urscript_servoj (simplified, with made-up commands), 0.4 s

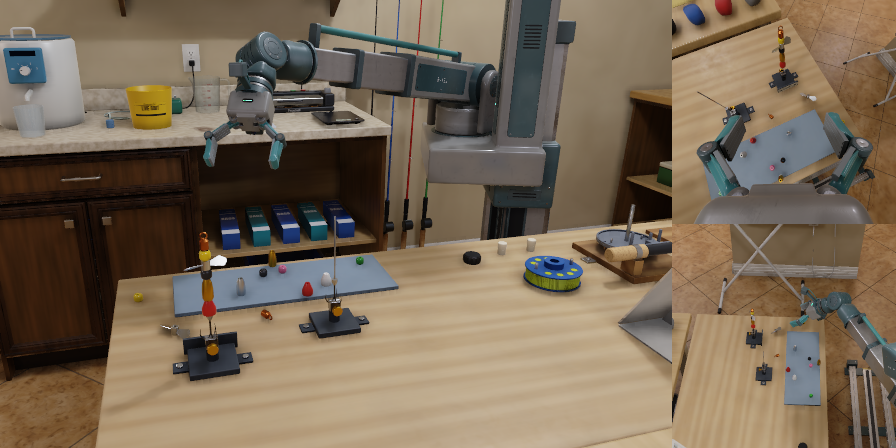R joints -52 99 148 104 30 -61 138, 494 719 246, 2 73 -68, 100 -3 0, 96. Torso joints 663. Base. Camera 263 1637 496, 7 -93 -35, -100 -8 1
servoj([-0.8991, 1.7217, 0.148, 0.104, 0.5223, -1.0688, 2.4061])
rq_move(0)
set_torso([0.663])
set_base([0.000, 0.000, 0.0000])

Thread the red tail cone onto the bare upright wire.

servoj([-0.9355, 1.6486, 0.135, 0.091, 0.5275, -1.0148, 2.3740])
rq_move(106)
